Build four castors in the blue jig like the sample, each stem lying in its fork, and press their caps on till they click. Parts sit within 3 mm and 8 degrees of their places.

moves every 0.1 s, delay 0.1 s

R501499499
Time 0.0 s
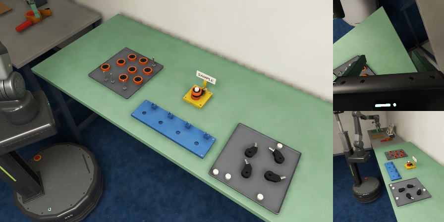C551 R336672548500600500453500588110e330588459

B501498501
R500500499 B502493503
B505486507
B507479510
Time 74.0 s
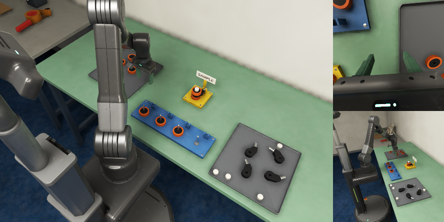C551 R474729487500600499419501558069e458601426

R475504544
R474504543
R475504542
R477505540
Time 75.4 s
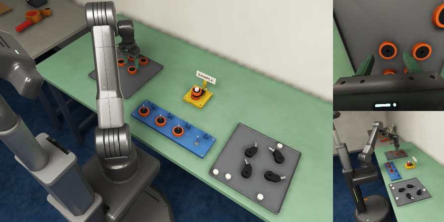C551 R454736522500600500418500558069e447620449

hold
hold
hold
R501505498
R501513498
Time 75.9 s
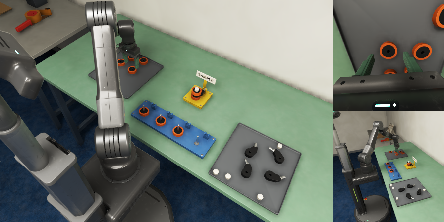C551 R454736521500600500418500558069e447620449

R500518499
R500520499
R500515498
R500509499501499500467
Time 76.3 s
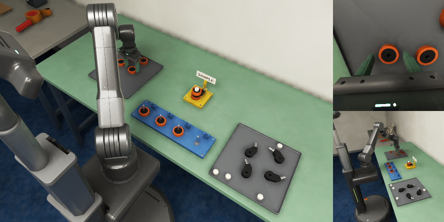C551 R454744521500600500418500558069e446624452

R500504499
R500501499500500500500
hold
hold
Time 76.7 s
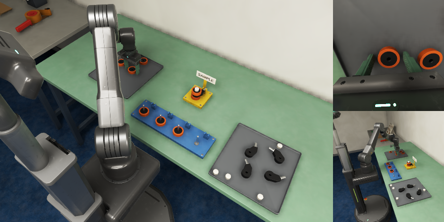C551 R454746521500600500418500557049e446625453

hold
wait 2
R500490499
R502481497
R508476487
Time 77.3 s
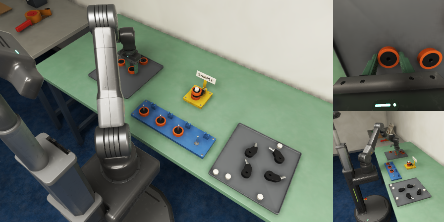C551 R454743521500600500418500557048e447623451

R516476475
R523480465
R527487459
R529492456
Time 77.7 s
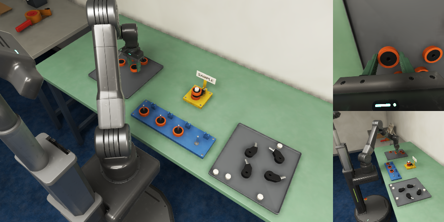C551 R461735512500600500418500557048e450614443

R530494455
R529494456
R529494456
R529494456
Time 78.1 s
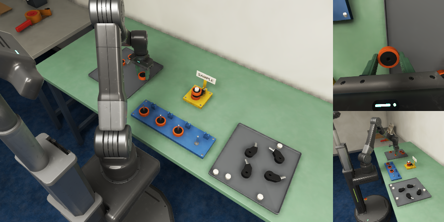C551 R475732491500600500418500557048e459603430

R529494455
R529495455
R529495456
R529494456
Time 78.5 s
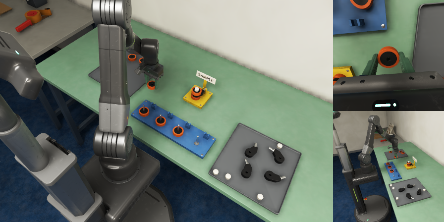C551 R488730471500600500418500557048e465597419

R529494456
R529495456
R529495456
R529494457
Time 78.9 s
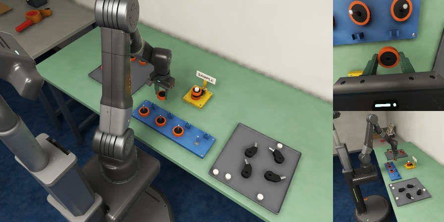C551 R501728452500600500418499557048e471593408

R529494457
R529495456
R529495456
R530495457
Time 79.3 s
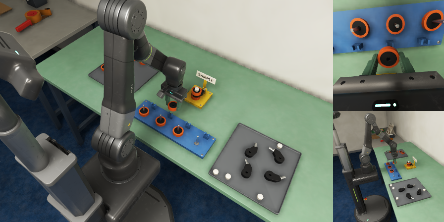C551 R513726435499600501418499557048e474591400

R530495456
R529495456
R529495457
R528497460
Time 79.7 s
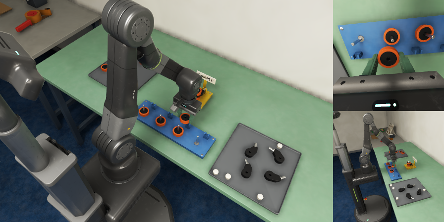C551 R526724416499600501418499557048e479590391

R525500465
R518503474
R511505484
R505503493
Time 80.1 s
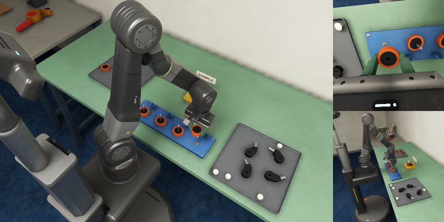C551 R537724400500600500418499558048e485590387

hold
hold
hold
hold
hold
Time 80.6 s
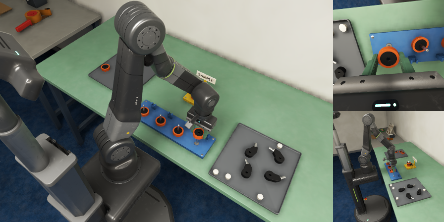C551 R538725399500600500418500557048e486590387

R499500502
hold
R499500501
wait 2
R499505499
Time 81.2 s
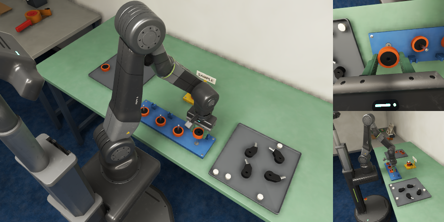C551 R538725400500600500418500557048e486591387

R499511499
R499511500
R499509500
R499513500
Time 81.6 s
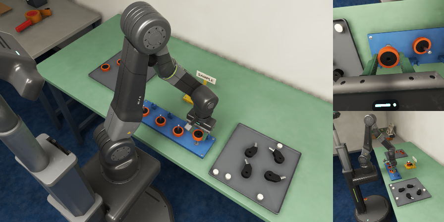C551 R537729399500600500418500557048e490592390

R499520500
R499524500
R499525500
R499520500
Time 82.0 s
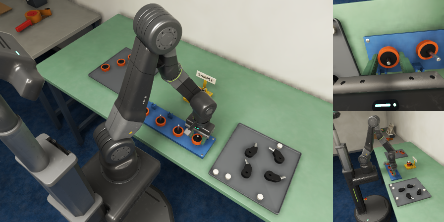C551 R537740400500600500418500557048e499597395

R499513499
R499506499
hold
hold
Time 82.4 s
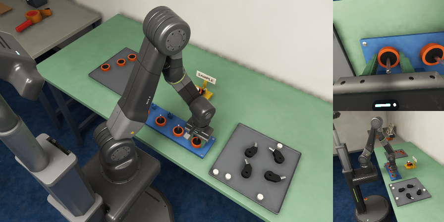C551 R537743399500600500418500557048e502599397

R500500500500500500518
hold
hold
R499500500
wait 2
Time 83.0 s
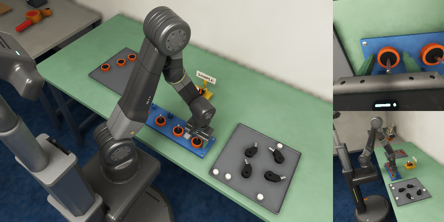C551 R537743399500600500418500557066e502599397

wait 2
R499490500
R499480500
R499467500
R502459499500501500500
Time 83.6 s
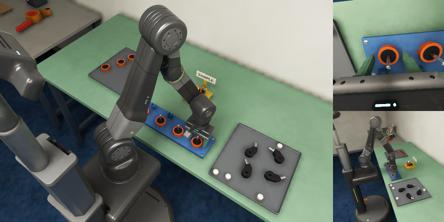C551 R537737400500600500418500557066e494595393

R518465495500504500500
R536478492500508500490
R548492491500510500500
R551501490500510500500
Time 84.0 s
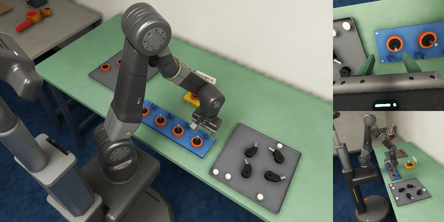C551 R545725398500600500422500563066e491592387

R552505489500510500500
R552506489500511499500
R551506489499511499500
R550506490499510499500
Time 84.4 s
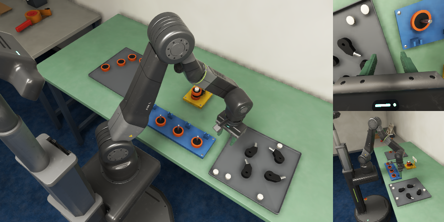C551 R569726393500600501433499574056e507599388

R547508491500509500500
R542509491500509500500
R530509493500506499500
R517508496500504499500
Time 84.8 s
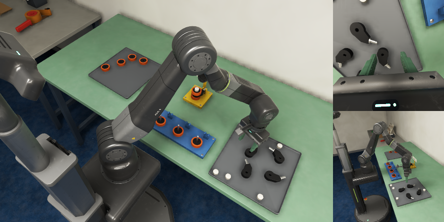C551 R592731389499600500446500584056e524611387

R506504499
R501501500
hold
hold
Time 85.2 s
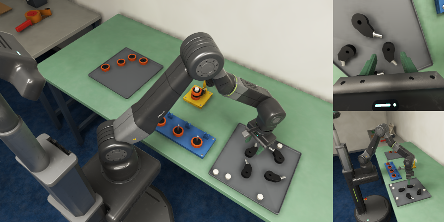C551 R595733388500600500448500585056e526612387

hold
R498499500
R497498500
hold
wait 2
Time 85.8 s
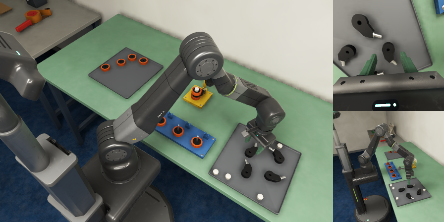C551 R595732388500600500448500585056e526612387

R499508499
R499517499
R499524500
R499526500
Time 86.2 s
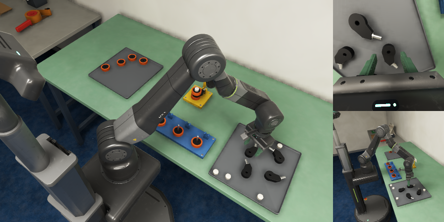C551 R595739388500600500448500585056e529615388

R499521500
R499512500500501499468
R498505500
R498502500
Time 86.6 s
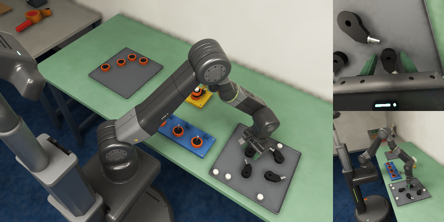C551 R595746388500600500448500586056e532618389

hold
hold
hold
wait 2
R499491499
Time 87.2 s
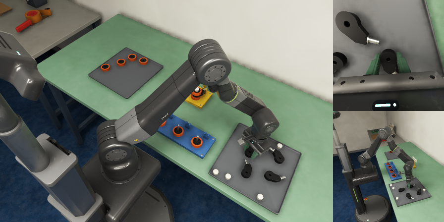C551 R595746388500600500448500586037e532619389

R498482500
R491474501500501500500
R481470503500503500500
R468472506500505500500
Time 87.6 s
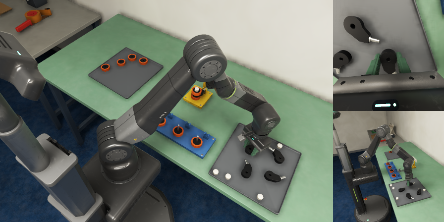C551 R592738389500600500450500586037e528614388

R457479508500506500500
R453484509500506500500
R452486510500506501500
R452487510501506501500
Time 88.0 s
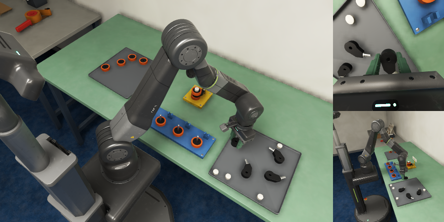C551 R574729392501600500458501591037e513603388

R451488509500506500500
R451489509500506500500
R451490510500506501500
R455493509500506501500
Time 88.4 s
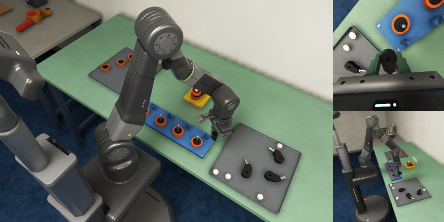C551 R553724396500600500466500594037e497595388

R461497508500505500500
R472502505501503500500
R483506503501502500500
hold
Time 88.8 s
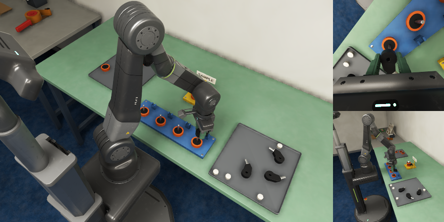C551 R538724399500600500472500596037e485590387

R498501501
hold
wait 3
R500500499
hold
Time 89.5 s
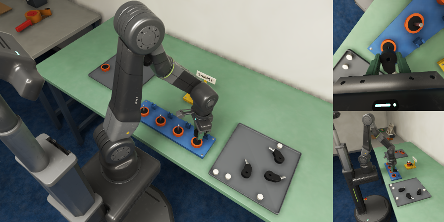C551 R537725399500600500473500596037e485590387

R500500500
hold
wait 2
R499505500
R499510500
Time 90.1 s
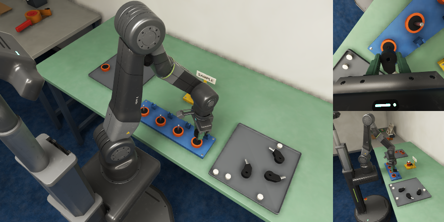C551 R537725399500600500473500596037e486590387

R500509500
R500508500
R499510500
R499514500
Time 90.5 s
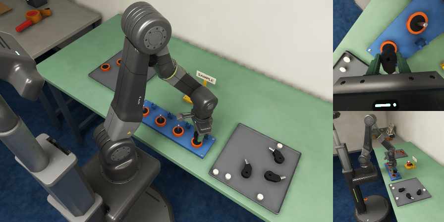C551 R537730399500600500473500596037e489592389

R499516500
R499516500
R499514500
R499511500
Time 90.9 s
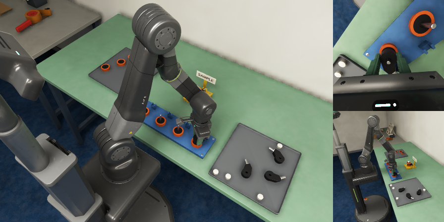C551 R537737399500600500473500596037e495595393

hold
R499501499
hold
hold
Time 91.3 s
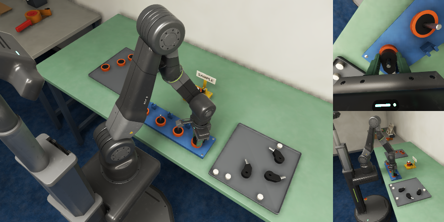C551 R537739399500600501473500596037e498597395

R500500500499500500517
hold
R499500500
hold
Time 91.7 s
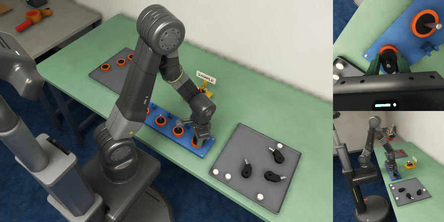C551 R537739399500600500473500596037e498597395

hold
hold
hold
hold
R500490500
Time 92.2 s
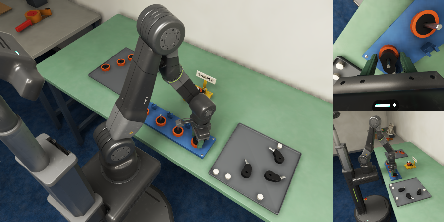C551 R537739399500600500473500596054e498597395

R500480500
R502469497501498500500
R508464493500494500503
R522475483500489500500
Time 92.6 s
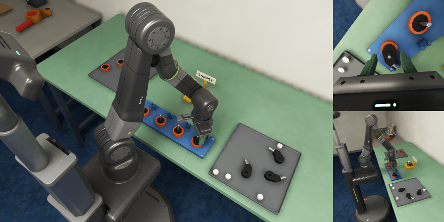C551 R539729398500600500470500596054e491593390

R535490475500484501500
R541500471500481501500
R541504470500481500500
R540505470499481499500
